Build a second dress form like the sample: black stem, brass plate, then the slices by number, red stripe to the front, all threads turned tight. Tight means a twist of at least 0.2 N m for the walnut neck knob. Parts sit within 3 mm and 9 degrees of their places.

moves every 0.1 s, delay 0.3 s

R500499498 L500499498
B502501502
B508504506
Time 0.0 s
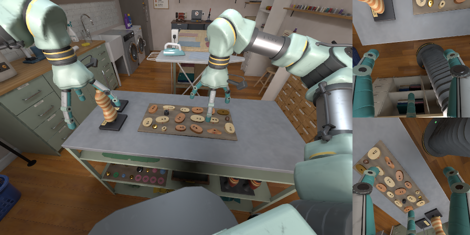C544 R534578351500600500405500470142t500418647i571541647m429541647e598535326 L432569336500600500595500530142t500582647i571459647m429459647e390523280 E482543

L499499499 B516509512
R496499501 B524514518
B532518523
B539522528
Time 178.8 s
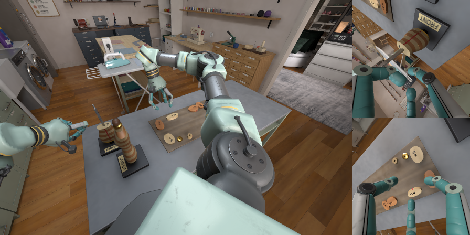C543 R491605391527594479425534557065t500460646i535520646m465520646e539550368 L402598342512565575489576436009t500500647i517491608m484490608e399588233 E441542

R551521520500523500500 L496444468494500500500
R551520519500523500500 L496444468494500500500
R547519518500522500500 L496444468494500501500
R541516516501519500500 L495446469495500501500
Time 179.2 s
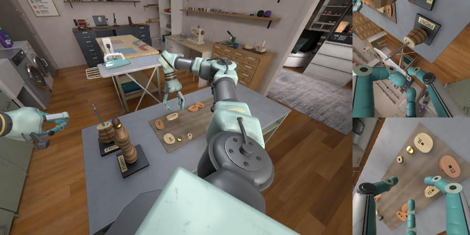C543 R506612397521594472442535574065t500460646i535520646m465520646e548553367 L400581333512569571488572432009t500500647i517491608m484490608e393576230 E441542

R531512512501514500500 L496456475496500501500
R521507507501510500500 L497468481497500500500
L499482489
R504500500
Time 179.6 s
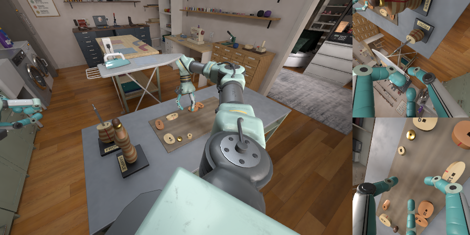C543 R522620404513593467464536586065t500460646i535520646m465520646e555556365 L398562322510574566487567427009t500500647i517491608m484490608e388560226 E441542

hold
R500498499500500500500
R500498498
hold
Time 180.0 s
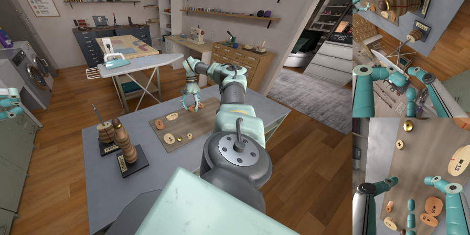C543 R528622406510594466472535589065t500460646i535520646m465520646e556557364 L397554318510576564487565425009t500500647i517491608m484490608e387552224 E441542

hold
R501498498
L500499498
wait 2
L500499498 B498497501
B493488505
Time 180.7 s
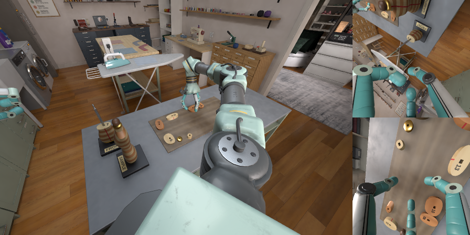C543 R528622406510594466472535589065t500460646i535520646m465520646e556557364 L397554318510576564487565425009t500500647i517491608m484490608e387552224 E441542

B485474511
B477461517
B472452520
B470448521
B470449521
